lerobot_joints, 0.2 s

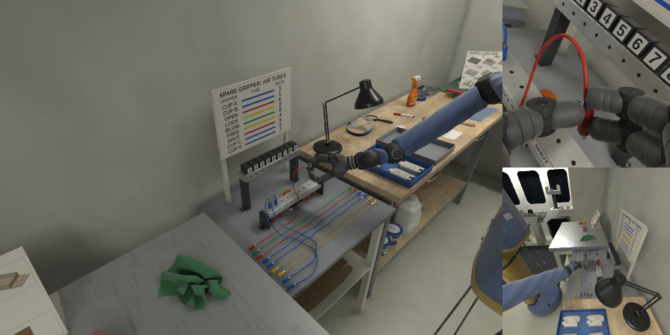R joints 63 59 -106 109 21 -23 133, 831 -232 188, 82 44 -35, 56 -71 41, 2, tips 0 -13 159, 15 9 160, -15 13 160. Torso joints 938. Base. Camera 175 685 941, 63 -55 -54, -69 -72 -7
{"j1.pos": 62.5, "j2.pos": 58.9, "j3.pos": -105.6, "j4.pos": 109.3, "j5.pos": 20.8, "j6.pos": -23.2, "j7.pos": 133.1, "grip.pos": 1, "thumb_x.pos": 0.0, "thumb_y.pos": -13.1, "thumb_z.pos": 158.7, "index_x.pos": 15.2, "index_y.pos": 9.1, "index_z.pos": 159.8, "middle_x.pos": -15.2, "middle_y.pos": 12.9, "middle_z.pos": 160.4, "t1.pos": 937.7, "forward.pos": 0.0, "left.pos": 0.0, "turn_left.pos": 0.0}

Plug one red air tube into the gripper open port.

{"j1.pos": 55.6, "j2.pos": 52.8, "j3.pos": -104.1, "j4.pos": 106.8, "j5.pos": 36.5, "j6.pos": -26.0, "j7.pos": 134.4, "grip.pos": 0, "thumb_x.pos": 0.0, "thumb_y.pos": -0.9, "thumb_z.pos": 150.9, "index_x.pos": 15.2, "index_y.pos": 0.3, "index_z.pos": 154.1, "middle_x.pos": -15.2, "middle_y.pos": 1.4, "middle_z.pos": 154.3, "t1.pos": 937.0, "forward.pos": 0.0, "left.pos": 0.1, "turn_left.pos": 0.0}
